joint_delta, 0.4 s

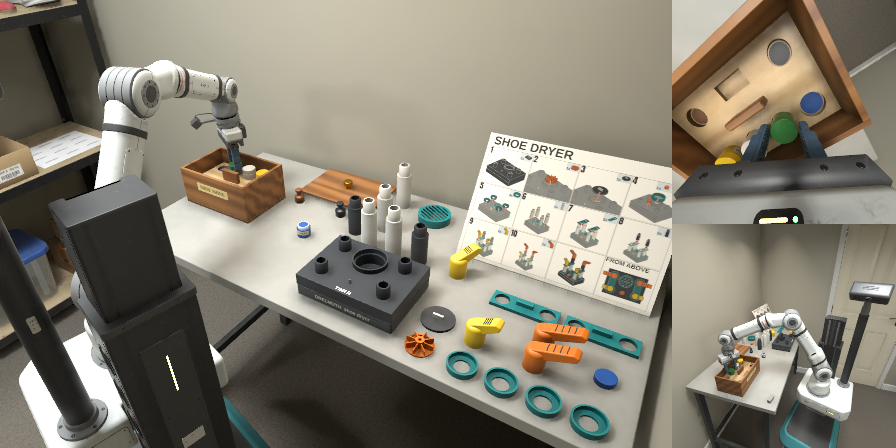R joints 59 28 86 0 66 48, 357 -493 95, 0 -1 -100, 96 -28 0, 43. Torso joints 305. Base. Camera -858 155 752, 64 -54 -55, -67 -74 -4

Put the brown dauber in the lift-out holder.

R510479449500571498500 B500500500
